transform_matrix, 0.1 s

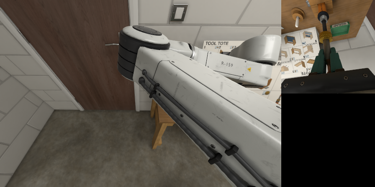R 755 -322 238, 58 -29 -76, 45 89 0, 17. Base. Head -25 50. Camera 512 163 555, 58 -27 -77, -42 -91 0
matrix: -0.677 0.454 0.579 0.755 0.346 0.891 -0.294 -0.322 -0.649 0.001 -0.760 0.238; gripper: 0.017
base: 0.000 0.000 0.000
head: -0.429 0.874

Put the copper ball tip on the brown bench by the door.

matrix: -0.695 0.406 0.594 0.755 0.310 0.914 -0.263 -0.313 -0.649 0.001 -0.761 0.256; gripper: 0.000
head: -0.431 0.874
